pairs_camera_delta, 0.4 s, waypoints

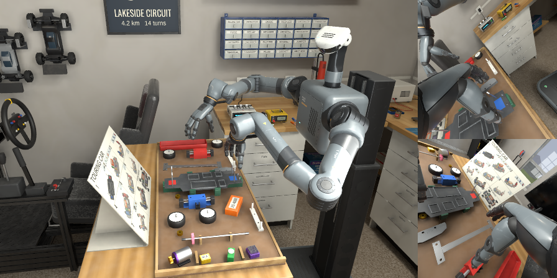R -32 -27 1431, 0 91 41, -79 26 -56, 96, tips 17 -13 122, 29 106 123, 6 107 125, -18 107 121. L 117 85 1282, -1 91 42, 14 41 -90, 88, tips 17 6 124, 28 -99 125, 6 -99 125, -17 -99 121. Base. Camera 737, 1 -91 -41

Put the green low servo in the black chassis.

R: position x=+0 y=+0 z=+0 thumb thumb_x=+0 thumb_y=+0 thumb_z=+0 index index_x=+0 index_y=+0 index_z=+0 middle middle_x=+0 middle_y=+0 middle_z=+0 ring ring_x=+0 ring_y=+0 ring_z=+0 | L: position x=-1 y=+83 z=+37 rotation rx=+0.0 ry=-0.5 rz=-0.3 grip=-1 thumb thumb_x=+0 thumb_y=+0 thumb_z=+0 index index_x=+0 index_y=+0 index_z=+0 middle middle_x=+0 middle_y=+1 middle_z=+0 ring ring_x=+0 ring_y=+0 ring_z=+0 | base forward=+0 left=+0 turn_left=+0.0
